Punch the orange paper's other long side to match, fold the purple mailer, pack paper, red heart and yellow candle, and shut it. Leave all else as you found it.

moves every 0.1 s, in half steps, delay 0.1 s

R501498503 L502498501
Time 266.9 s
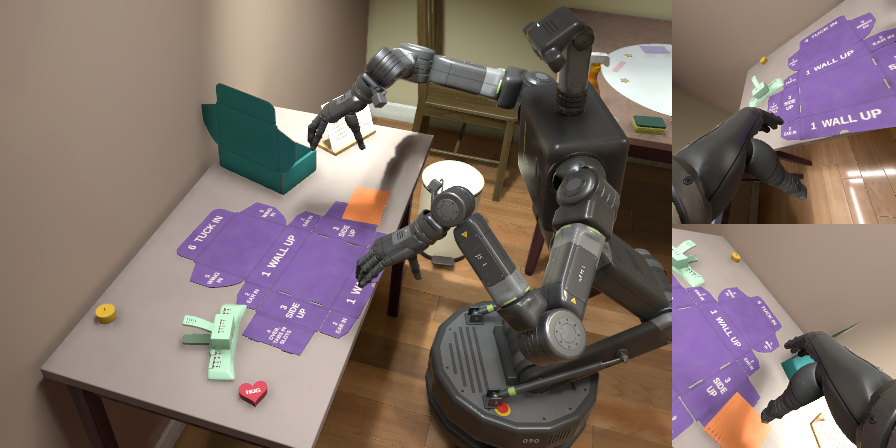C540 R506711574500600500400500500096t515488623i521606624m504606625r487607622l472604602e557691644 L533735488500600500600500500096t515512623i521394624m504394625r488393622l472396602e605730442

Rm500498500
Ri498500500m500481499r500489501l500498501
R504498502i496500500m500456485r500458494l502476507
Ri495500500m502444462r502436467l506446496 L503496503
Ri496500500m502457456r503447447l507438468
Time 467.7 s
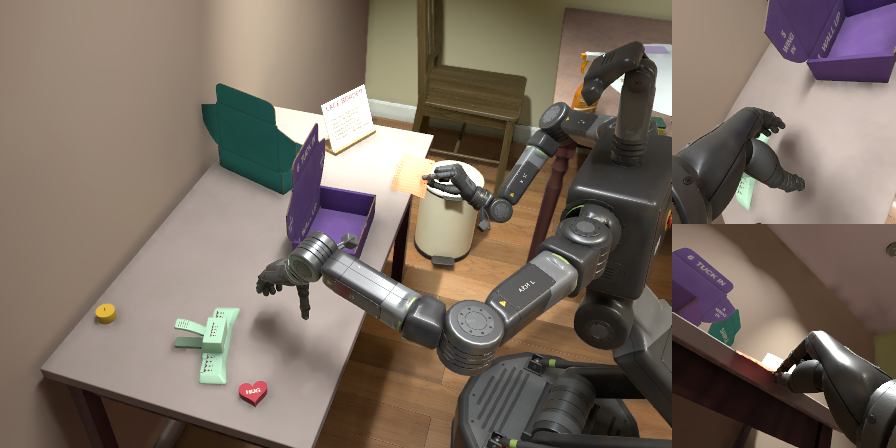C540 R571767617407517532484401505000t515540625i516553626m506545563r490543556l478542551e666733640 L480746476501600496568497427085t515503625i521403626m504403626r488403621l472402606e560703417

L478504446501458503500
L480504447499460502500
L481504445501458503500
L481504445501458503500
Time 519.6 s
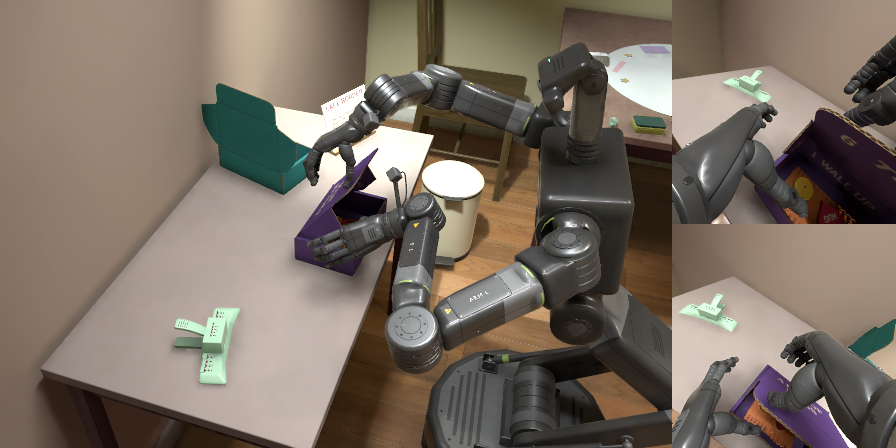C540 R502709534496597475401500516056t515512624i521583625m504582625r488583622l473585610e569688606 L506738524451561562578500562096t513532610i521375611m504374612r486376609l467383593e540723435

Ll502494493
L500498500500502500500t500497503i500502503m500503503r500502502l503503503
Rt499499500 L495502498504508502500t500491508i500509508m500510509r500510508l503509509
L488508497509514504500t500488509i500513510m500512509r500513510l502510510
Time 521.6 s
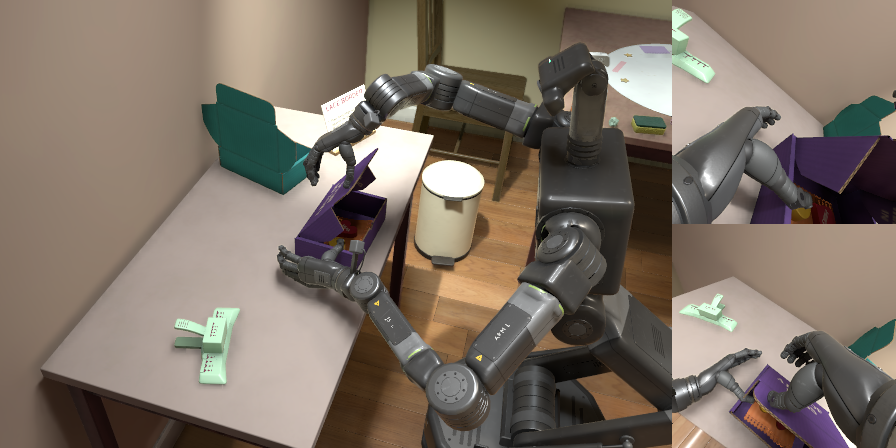C540 R502709534496597475401500516056t515512624i521583625m504582625r488583622l473585610e569688606 L491751526488520597599494514096t522522617i521385619m504385620r488384616l472387596e559739415

Lt490498500
Lt488498500
Lt486498500
R506502501500502500500 Lt484498500
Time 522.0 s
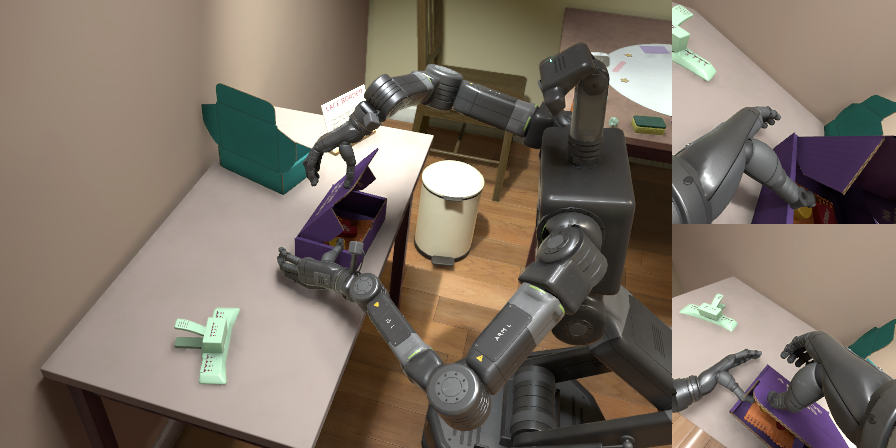C540 R502709534496597475401500516057t515511624i521583625m504582625r488583622l473585610e569688606 L491751526488520597599493513096t524522617i521385619m504385620r488384616l472387596e559739415

R513508499503510499500t500499500 Lt484498500
R525516498507516499500 Lt483498500
R535522496512522499500 Lt483498500
R541528492515518500500 Lt483497500
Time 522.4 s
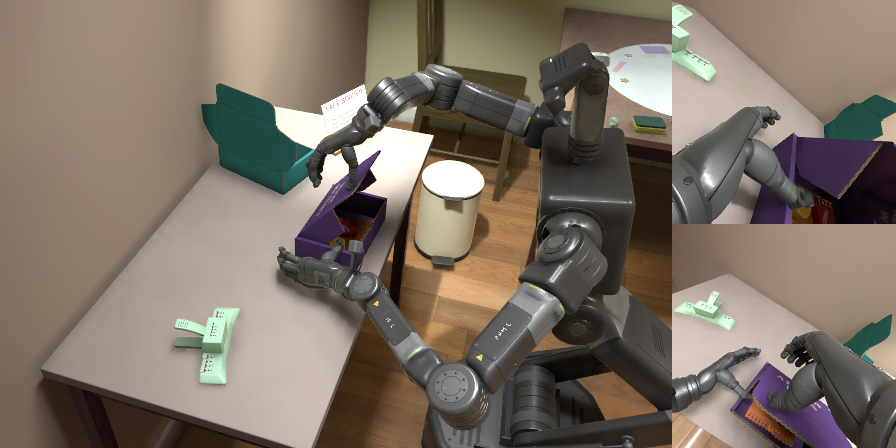C540 R504711534495597478403500523056t516511624i521583625m504582625r488583622l473585610e569688605 L491751526488520597599493513096t521522617i521385619m504385620r488384616l472387596e559738415

R539534487519512502500t499498500 Lt484497500
R535540485520504505500
R528546486522500505500t498498500
R518550490524500511500t498497500 Lt484496499
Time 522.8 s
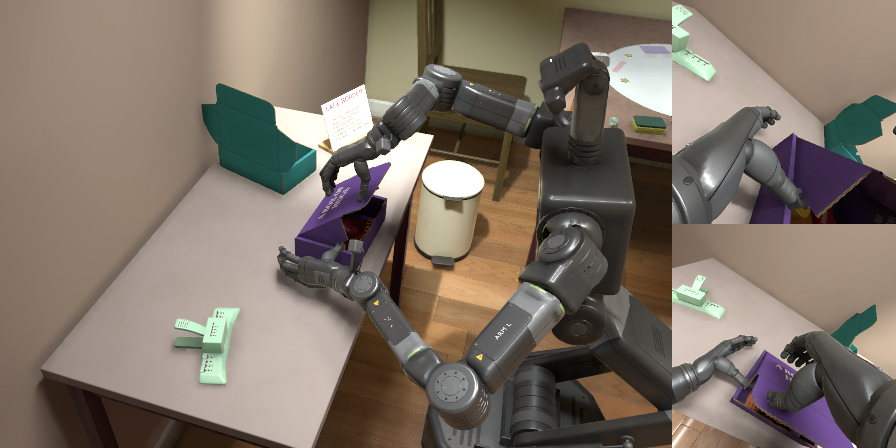C540 R511718532492599490405495530055t516512624i521583625m504582625r488583622l473585610e567688602 L491751526488520597599493513096t518522617i521385619m504385620r488384616l472387596e558738415

R506556496525502513500 Lt484496499
R495552502522502514500e491506481 Lt485496500
R488546508516502514500t497496500e495508491
R485532509508500510500 Lt486497500
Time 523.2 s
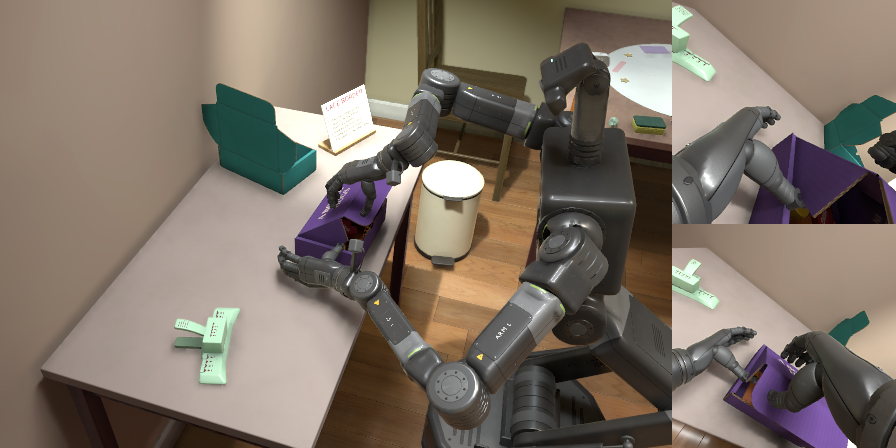C540 R512726531484599504406483529057t515511624i521583625m504582625r488583622l473585610e566688598 L491751526488521597599493514096t518522617i521385619m504385620r488384616l472387596e558738415

Lt487497500
Lt488497500
hold
Rt499499500
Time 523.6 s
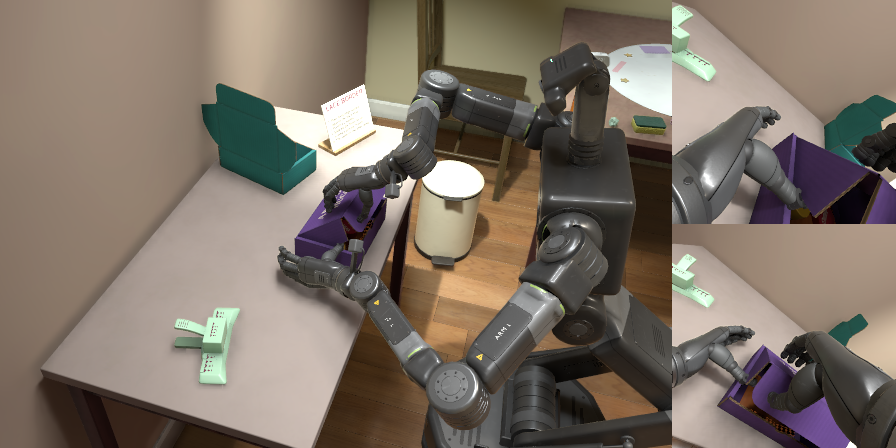C540 R510729532480598506406479529057t514510624i521583625m504582625r488583622l473585610e566689598 L491751526488521597599493514096t518522618i521385619m504385620r488384616l472387596e558738415

L499512502500500504500
Rt499499501 L499512506500508504500
R498506505t499499501 L499512513499518506500
L501512518499530506500
Rt499499500 L503512521499536506500
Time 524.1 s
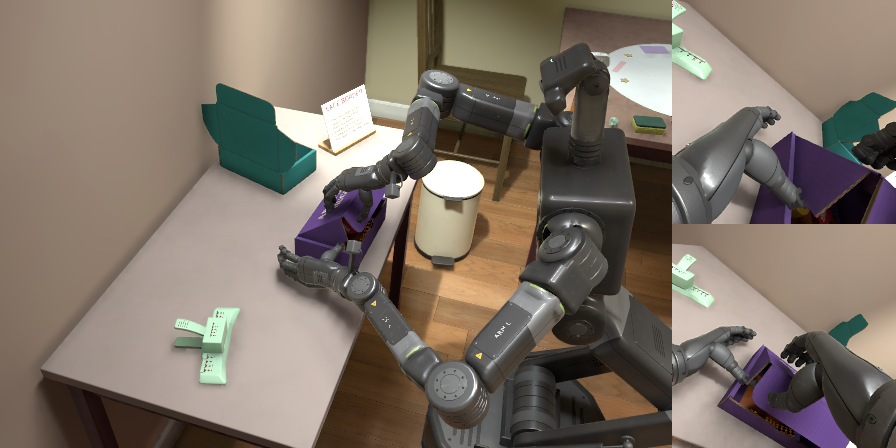C540 R510729532480598506406479529057t515511625i521583625m504582625r488583622l473585610e566689598 L491751528495520598600493506096t519522618i521385619m504385620r488384616l472387596e556734415

L504512524500540504500t487497500
R496506505 L504512524499540506500
L505510522499540506500
L508508521498538505500t486498500
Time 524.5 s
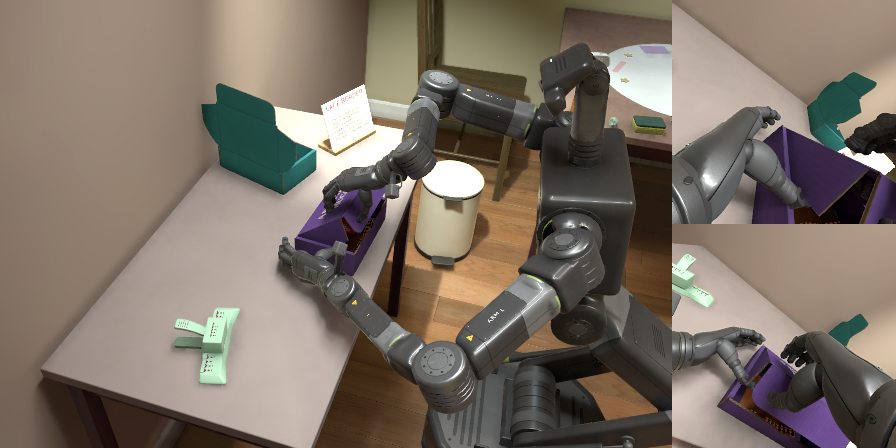C540 R510729532480598506406479529057t515510624i521583625m504582625r488583622l473585610e566689598 L493751531520520596598493481096t520521618i521385619m504385620r488384616l472387596e548722419

Rt500501500 L510492516494532499500
R498504505 L513478510489526495500
R498504505 L510476498488528497500t487498499
L506482487490534502500t494500499e479444528
